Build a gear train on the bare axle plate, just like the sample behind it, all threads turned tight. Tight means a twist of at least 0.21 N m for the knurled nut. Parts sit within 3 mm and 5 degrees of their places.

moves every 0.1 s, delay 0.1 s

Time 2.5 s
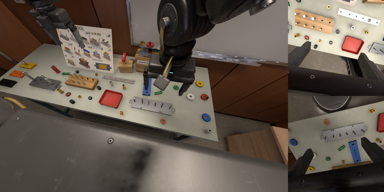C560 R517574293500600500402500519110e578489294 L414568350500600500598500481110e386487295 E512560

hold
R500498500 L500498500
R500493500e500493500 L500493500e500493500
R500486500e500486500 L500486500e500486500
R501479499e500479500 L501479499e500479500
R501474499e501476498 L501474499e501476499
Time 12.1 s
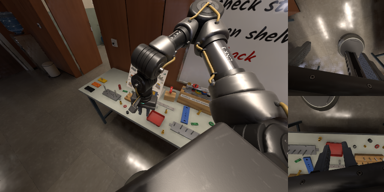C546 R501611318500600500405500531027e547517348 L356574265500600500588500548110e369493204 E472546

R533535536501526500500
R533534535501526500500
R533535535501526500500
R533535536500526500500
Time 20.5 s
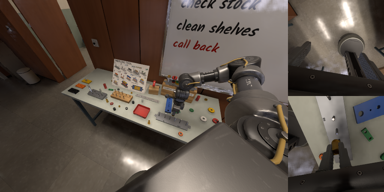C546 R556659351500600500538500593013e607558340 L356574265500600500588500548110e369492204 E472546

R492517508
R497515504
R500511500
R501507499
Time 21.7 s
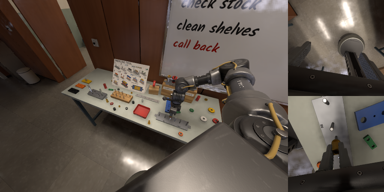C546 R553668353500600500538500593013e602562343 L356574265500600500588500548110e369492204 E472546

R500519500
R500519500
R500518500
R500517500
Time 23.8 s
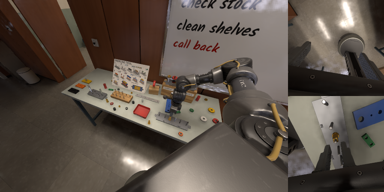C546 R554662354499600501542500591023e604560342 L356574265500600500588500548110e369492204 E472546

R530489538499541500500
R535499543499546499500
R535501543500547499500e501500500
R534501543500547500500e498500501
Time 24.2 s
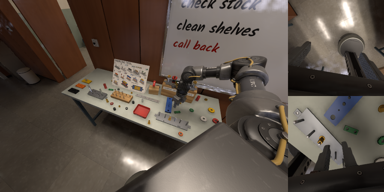C546 R565655368500600500581500558027e609557338 L356574265500600500588500548110e369492204 E472546

R533500542501547500500e495502504
R534500542500547500500e490504506
R533500541501544499500
R526502533505535498500
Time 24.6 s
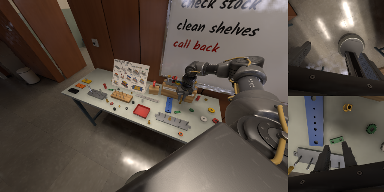C546 R580655387499600500599501488027e606558341 L356574265500600500588500548110e369492204 E472546

R518504523509523497500
R510505513511511496500
R504503506512504495500
R501502503512500495500
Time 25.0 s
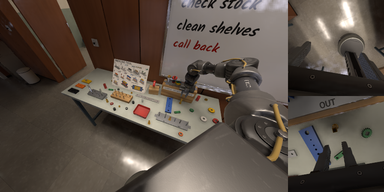C546 R586657395503600508592500461027e606560340 L356574265500600500588500548110e369492203 E472546

R500503502512500495500
R501504502511500495500
R501504503511500495500
R501503503509500496500
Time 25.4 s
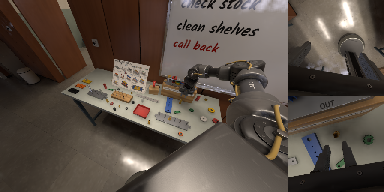C546 R587658397510596524592500460027e611560337 L356574265500600500588500548110e369493204 E472546

R501502501507500497500
R501501500504499498500
hold
R500500500501500500500
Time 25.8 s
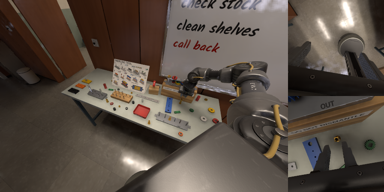C546 R587659398514593534592500460027e612561336 L356574265500600500588500548110e369493204 E472546

hold
hold
R500500500
R500504501
R501511503500499500500
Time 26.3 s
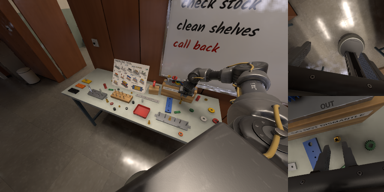C546 R587659398514593535592501460027e613561335 L356574265500600500588500548110e369492204 E472546

R502518505
R502520506
R502521506500499500500
R502521505
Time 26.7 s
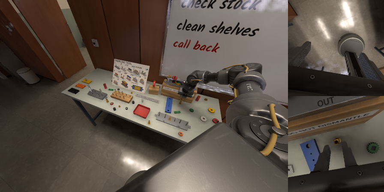C546 R588665399514593535592500461027e610564337 L356574265500600500588500548110e369493204 E472546

R503519504
R502516503
R501513503
R501510503
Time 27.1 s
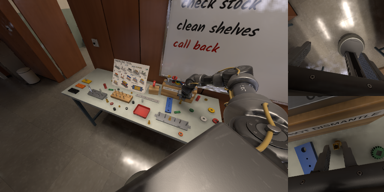C546 R589673401514593535592500462027e607568339 L356574265500600500588500548110e369493204 E472546

R501506502
hold
R500500500
hold
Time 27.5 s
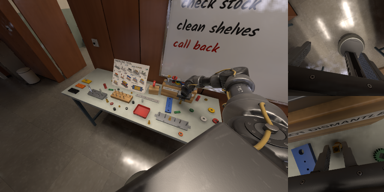C546 R589676402514593535592500462027e606570339 L356574265500600500588500548110e369493204 E472546

hold
R500500500500500500479
hold
hold
hold
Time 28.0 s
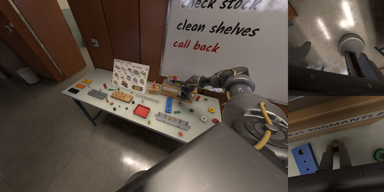C546 R589676402514593535592500462014e606570339 L356574265500600500588500548110e369493204 E472546

R499495499
R499487498e503490500
R499479496
R498475494
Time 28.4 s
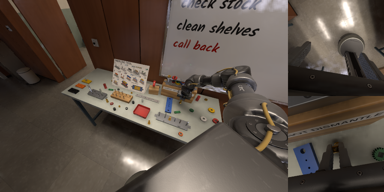C546 R588672401514593535593500462013e607567339 L356574265500600500588500548110e369493203 E472546

R497472492499501500500
R496469490497501501500
R496473491494500502500
R497482493490500504500
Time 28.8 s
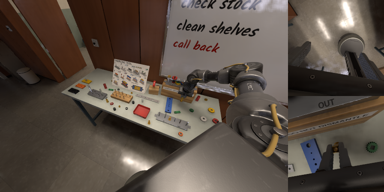C546 R587662398513594533592500461013e611563337 L356574265500600500588500548110e369493204 E472546

R498491495486500505500
R498494496485500506500
R497494497485500507500
R498494496485500507500
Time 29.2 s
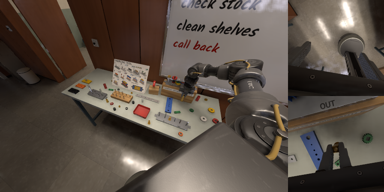C546 R586658396506599515592500462013e609560338 L356574265500600500588500548110e369493203 E472546

R494490491487494505500
R486482484492484502500
R475482475497472501500
R466489466499462500500
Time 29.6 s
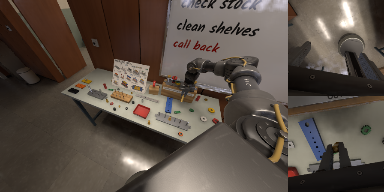C546 R583653392500600501597500475013e605558341 L356574265500600500588500548110e369493203 E472546

R461497460499456500500e506492496
R458500460499454500500
R458501460499454500500
R459502460499453500500
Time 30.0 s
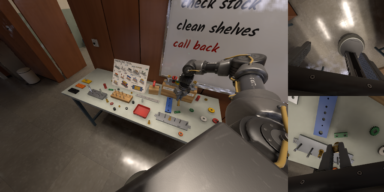C546 R568651377501600500594499534013e608555340 L356574265500600500588500548110e369492204 E472546

R460501460500454500500
R462500462500457501500
R467500468499463501500e485496510
R475501476499472500500
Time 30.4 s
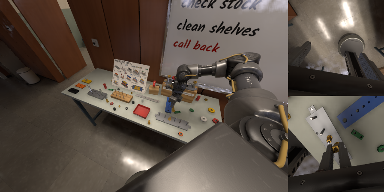C546 R552651361500600501557499582013e604555342 L356574265500600500588500548110e369492204 E472546

R485500486499483500500
R494500493
hold
R501500500500500500500
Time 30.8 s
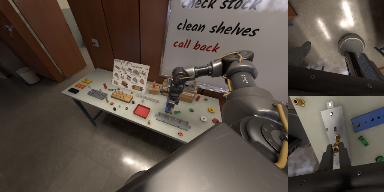C546 R547652355500600500538500592013e600554344 L356574265500600500588500548110e370493203 E472546

hold
hold
R498500500502500503500
R497501501503500507500
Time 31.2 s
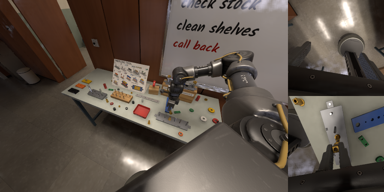C546 R547652356500600500538500593013e599554344 L356574265500600500588500548110e369493204 E472546

R497501501504500509500
R498501501504500509500
R497501501504500510500
R496500502504500510500
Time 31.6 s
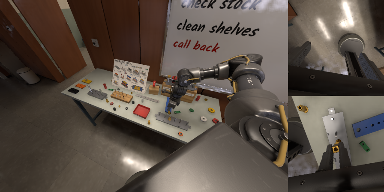C546 R545653356486599506538500593013e608556339 L356574265500600500588500548110e369493204 E472546

R496500502504500510500
R496500502504500509500
R497501502504501509500
R497501501504501509500
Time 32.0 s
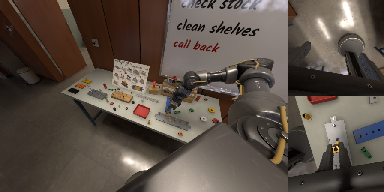C546 R544653357475596510538500593013e614558335 L356574265500600500588500548110e369493204 E472546

R498504500503500509500
R498506501502500507500
R499507501
R499506500501500501500
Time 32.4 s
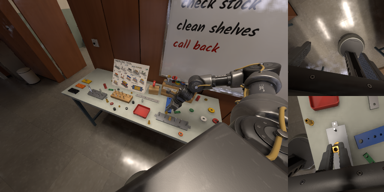C546 R543655358465593514539501592013e618560331 L356574265500600500588500548110e369493204 E472546

R500506500
R500505499
hold
R500502500
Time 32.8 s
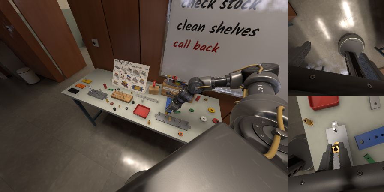C546 R543657357465593514538500592013e619561331 L356574265500600500588500548110e369493204 E472546

hold
hold
hold
R500508500
R500517500
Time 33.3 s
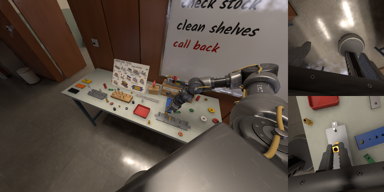C546 R543657357465593514538500592013e618561331 L356574265500600500588500548110e369492204 E472546

R501523500
R500523500
R500523500
R500522500
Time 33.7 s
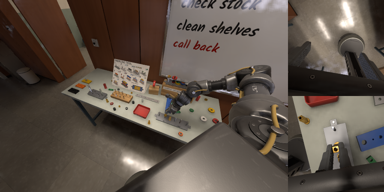C546 R543665357465593514538500592013e616564332 L356574265500600500588500548110e369492203 E472546

R500518500
R500512500
R500506500
hold
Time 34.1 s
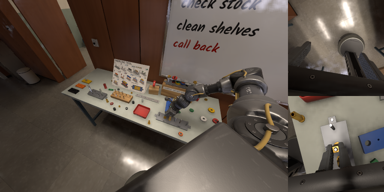C546 R543673357465593514538500592013e614568334 L356574265500600500588500548110e369493204 E472546

hold
R500501500500500500510
hold
hold
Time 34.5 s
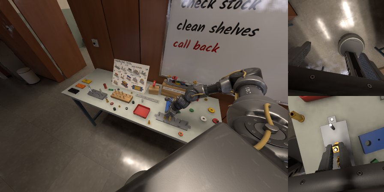C546 R543673357465593514538500592023e614568334 L356574265500600500588500548110e369493204 E472546

hold
R500496500500500499500
R501490499499500498500
R501486499497500495500e493489507
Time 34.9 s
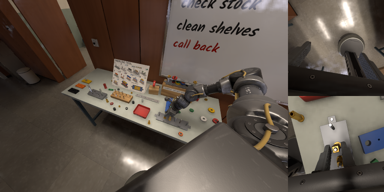C546 R543672357466593514538500592023e614567334 L356574265500600500588500548110e369493204 E472546

R502487498495500489500
R503488499494500485500
R504489499493500482500
R498489497493499482500
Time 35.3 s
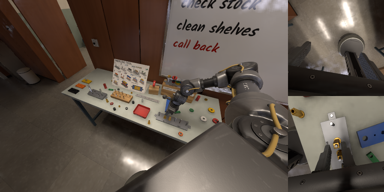C546 R544667357480598508538500592023e609564338 L356574265500600500588500548110e369492204 E472546

R488489494493497484500
R474492490495495488504
R459496487498492493500
R449499485500490497500
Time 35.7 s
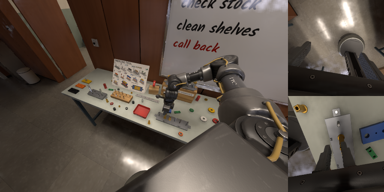C546 R538663354499600500534500594027e592561348 L356574265500600500588500548110e369492204 E472546

R446500484500490499500
R447502484500490500500e445504512
R452508486500491500500e447507508
R463514489500493500500
